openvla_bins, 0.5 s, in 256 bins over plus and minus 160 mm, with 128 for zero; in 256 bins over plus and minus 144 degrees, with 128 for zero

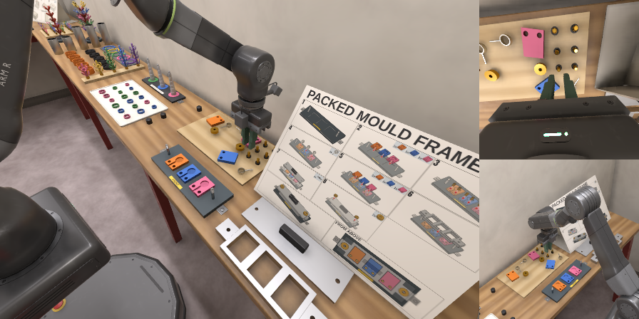R 27 -51 647, -3 72 69, 68 52 -52, 17. Camera 482, 2 -72 -69

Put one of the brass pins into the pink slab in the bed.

130 131 133 128 128 128 40
